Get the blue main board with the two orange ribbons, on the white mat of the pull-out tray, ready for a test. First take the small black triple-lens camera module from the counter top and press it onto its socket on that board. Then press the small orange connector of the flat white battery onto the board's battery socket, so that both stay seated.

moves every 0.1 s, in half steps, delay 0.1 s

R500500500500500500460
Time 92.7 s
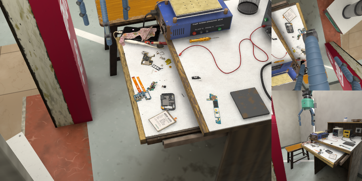C550 R471658442500600500422500437128e378507401

R502500500500496500460
R508500500500492500460
R524498498500476500500
R546498499500454500500
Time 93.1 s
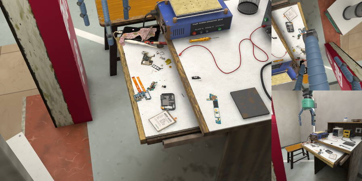C550 R473658442500600500428500431123e379508401

R568502499500430500460
R586508499500414500460
R594518499500404500460
R596532497500402500460
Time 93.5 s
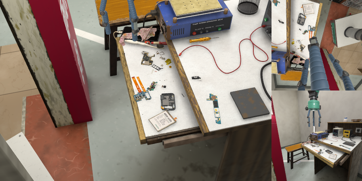C550 R487659442499600500469500405088e387511403

R598548497500400498460
R598560497502400498460
R598570497502398498476
R598576497500400498500
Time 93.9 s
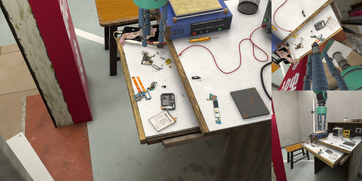C550 R507669442499600500539501408040e405522406

R594578499500400496500
R596578499500400496500
R594578497502402498500
R590578499502408498500
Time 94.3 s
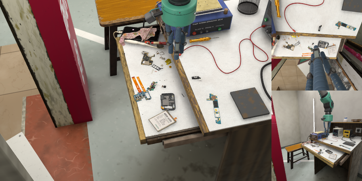C550 R529687441499600500593501464024e428543410

R572576499500424496500
R550572499500446496500
R530560500500470496500
R514548500500486498500
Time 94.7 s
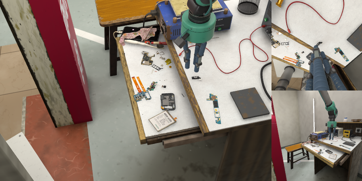C550 R540701441499600500600501503024e437555411

R502530500
R498516500
R500506500
hold
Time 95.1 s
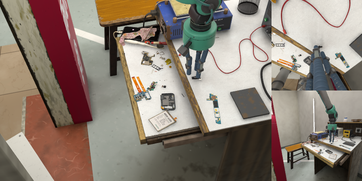C550 R541707441499600500600501506024e440560412

hold
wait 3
R500500500
R500504498
R500510498500498498500
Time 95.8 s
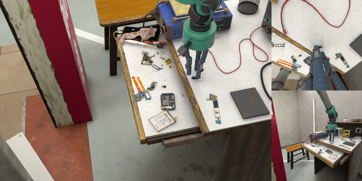C550 R541707441500600500600500506024e440560412

R498516498
R498518500
R500518500
R500514500
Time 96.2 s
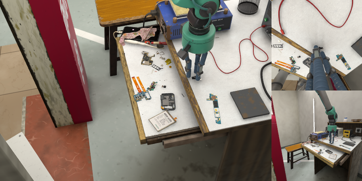C550 R541711441500600500600500507024e441562412

hold
R500502498
R500500498502500500485
hold
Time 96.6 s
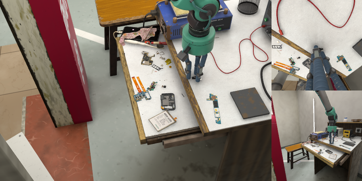C550 R541712440500600500600500507024e441563412

hold
hold
hold
hold
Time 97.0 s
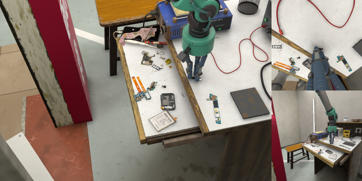C550 R541712440500600500600500507014e441563411

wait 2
R500492500
R500484500
R498470500
R494464500500504500500
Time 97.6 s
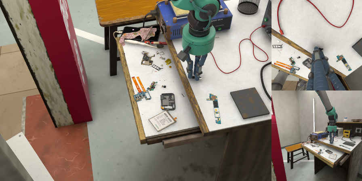C550 R541710440500600500600500507014e440561411

R480470498500518500500
R460484493498534502500
R428496487500560502500
R404496485500584500500
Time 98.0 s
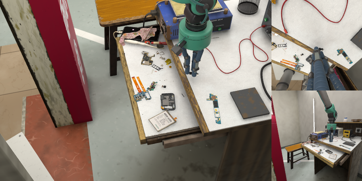C550 R537705440500600500600500495014e437556411

R386498481500598500500
R384502481500600502500
R388514481500596504500
R400526485500588502500
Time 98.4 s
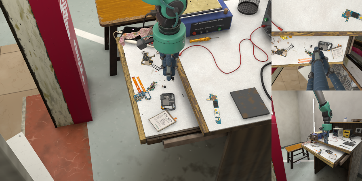C550 R512705436501600500571499429014e423541408

R426548489500564502500
R456560493500540502500
R480562496500520502500
R494554500
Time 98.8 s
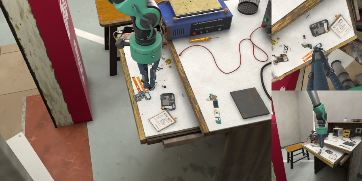C550 R499715434500600500537500407014e423543409

R498534500
R500518500
R502506500
hold
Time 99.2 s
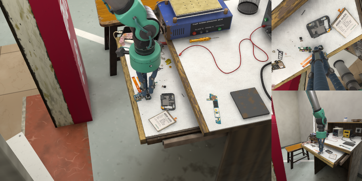C550 R499722434500600500535500406014e425547410

hold
hold
hold
hold
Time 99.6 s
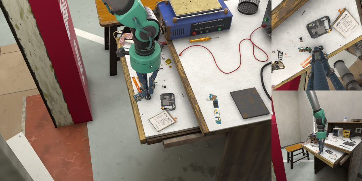C550 R499722434500600500535500406014e425547410

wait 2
R498502498
R498504498
R500506498
R500506500
hold
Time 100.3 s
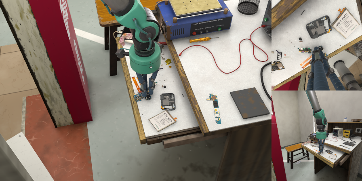C550 R499723433500600500535500406014e425547410

R500502500
R500500500
hold
hold
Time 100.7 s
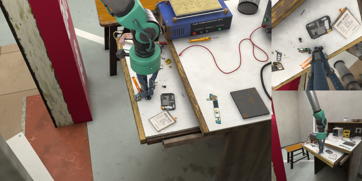C550 R499724433500600500535500407014e426548410

R500500500500498500510
R500500500500498500507
hold
hold
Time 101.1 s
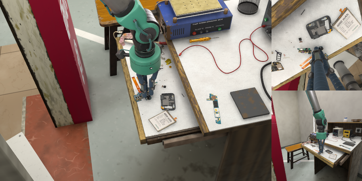C550 R499724433500600500536500407014e426548410

hold
R500496500
R500494500
R500492500
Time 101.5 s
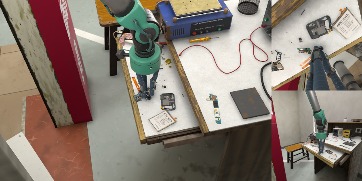C550 R499724433500600500536500407021e425547410

R500494500
R500494500
hold
hold
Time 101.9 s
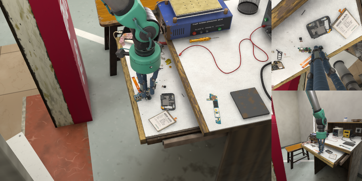C550 R499722433500600500536500407021e425547410

hold
R500500494500502500486
R498498484
R498498466
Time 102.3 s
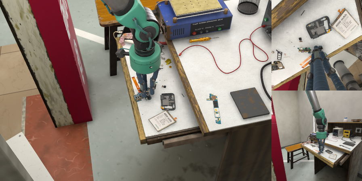C550 R499722432500600500535500406021e425547409

R501500456
R500502462498502500500
R500504476
R498504490
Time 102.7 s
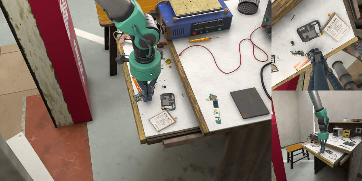C550 R499723425500600499535499406004e425546406

R498506496
R500506500
R500506500
R500506498
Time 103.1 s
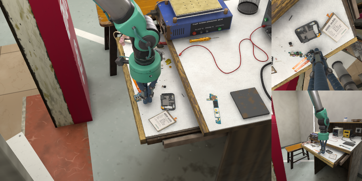C550 R499724424500600499535499406004e426547405

R498506500
R498506500
R498510500
R496512500
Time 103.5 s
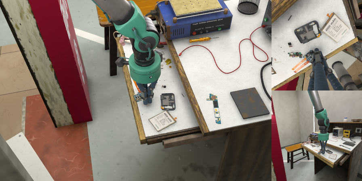C550 R499725424500600499535499406004e426547405

R496516500
R496520498
R494524498
R494528498
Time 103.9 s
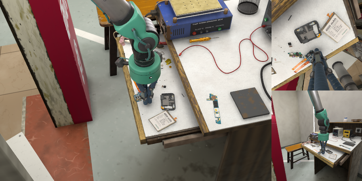C550 R499725424501600500535500406003e426547405

R494530498
R492532498
hold
hold
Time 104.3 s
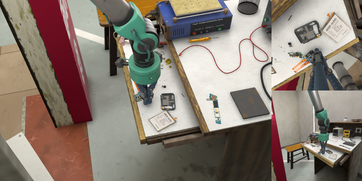C550 R499725424501600501535500406003e426547405

R494522500
R496512500
R498504500
R500494500
R500488500
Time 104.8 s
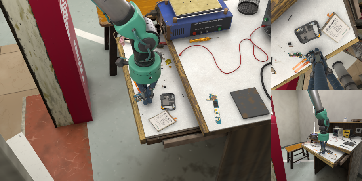C550 R499725424500600500535500406004e426547405

R502480500500498500540
R502470496500496500540
R506464490500492500540
R516470472500474500540
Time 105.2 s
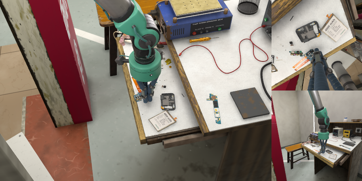C550 R499720424500600499537499407014e424544404

R533484452500452500540
R545498431500430500536
R549504423500422500500
R545508431500430500500
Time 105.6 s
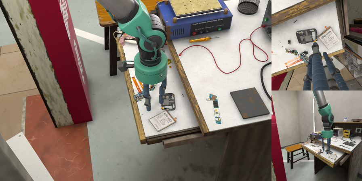C550 R505717415500600500563500422052e426544399

R533508450500450500500
R518506474498472500500
R506504490498488500500
R500506498
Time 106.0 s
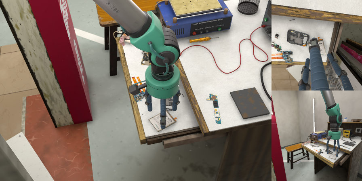C550 R512719404500600500587500451080e430547393

R500502500
hold
hold
R500502500
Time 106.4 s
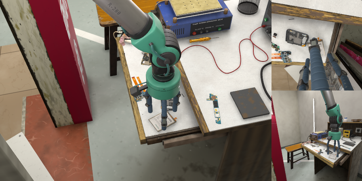C550 R512719404500600500588500452080e431548393

R500504500
R498510498
R498516498
R500520498
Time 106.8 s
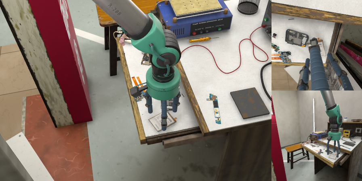C550 R512720404500600500588500452080e431548393

R502518500
R500512500
R498508500
hold
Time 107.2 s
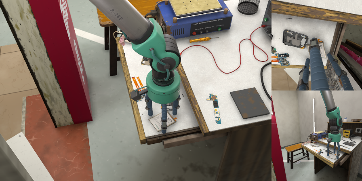C550 R512724404500600500588500452080e433551393

hold
R500500500500500500484
hold
hold
R500498500
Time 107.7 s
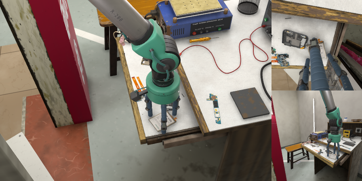C550 R512725404500600500588500452077e433551393

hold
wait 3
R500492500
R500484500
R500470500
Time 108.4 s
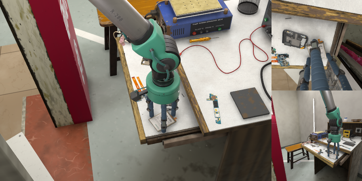C550 R512724404500600500588500452070e432550393

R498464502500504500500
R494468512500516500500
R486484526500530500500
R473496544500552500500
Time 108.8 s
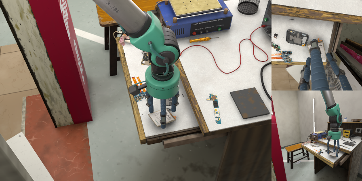C550 R511718405500600500584500446071e429546394

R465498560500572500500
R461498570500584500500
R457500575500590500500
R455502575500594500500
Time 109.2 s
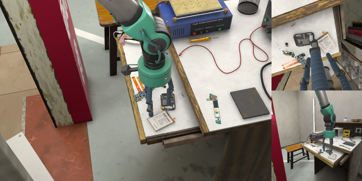C550 R504718418500600499546499411071e425544402

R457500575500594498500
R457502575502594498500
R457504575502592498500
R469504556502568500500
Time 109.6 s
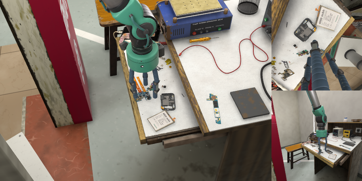C550 R495718433501600498481499402064e420542411

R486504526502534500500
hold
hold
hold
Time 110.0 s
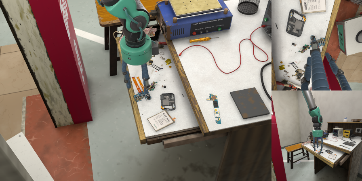C550 R492719438501600499459499409064e419542413

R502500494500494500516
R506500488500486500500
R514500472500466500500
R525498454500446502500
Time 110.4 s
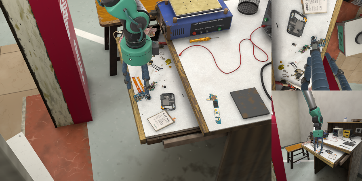C550 R493719437501600499466499406064e420543411

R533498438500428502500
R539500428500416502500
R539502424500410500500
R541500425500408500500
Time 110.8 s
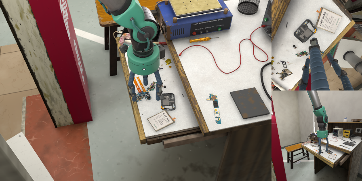C550 R500719424500600500518500402080e425544403

R539500424500408500500
R541500427498410500500
R533504438498426500500
R523502456498446500500
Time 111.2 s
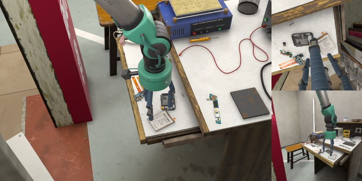C550 R508719409500600500573500432080e429546395

R512500474500468500500
R506500488500486500500
hold
hold
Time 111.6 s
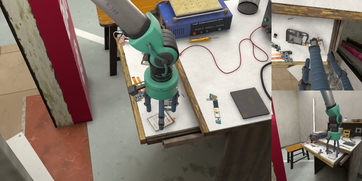C550 R511719404500600501585501448080e430547393

hold
R500502500
R500504500
R498510500500498500500
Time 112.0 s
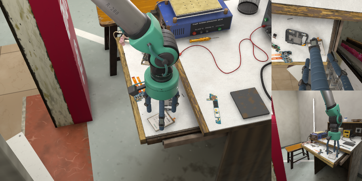C550 R511720404500600500585500448080e430548393

R498516500
R500520500
R500518500
R500512500
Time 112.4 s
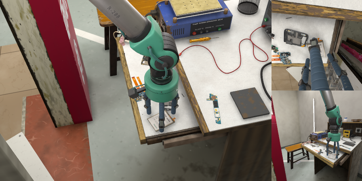C550 R511723404500600500586500449080e431549393

R500506500
hold
R500500500500500498483
hold
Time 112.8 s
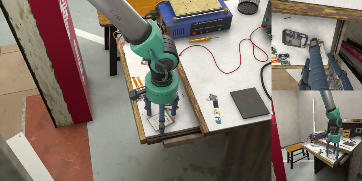C550 R511724404500600500586500449080e432550393

R498500500
hold
hold
hold
